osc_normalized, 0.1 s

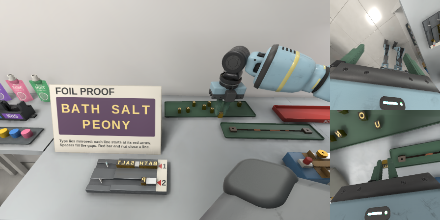R 421 -529 879, 1 0 -100, -63 -77 -1, 16. L 380 209 1106, -1 0 -100, 0 -100 0, 110. Base. Head -40 38. Camera 202 -56 1253, 60 -51 -61, -64 -76 0

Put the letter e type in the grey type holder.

[0.000, 0.173, -0.001, 0.010, -0.007, 0.167, 1.00, 0.000, 0.000, 0.000, 0.000, 0.000, 0.000, -1.00, 0.000, 0.000, 0.000, 0.000, 0.000]
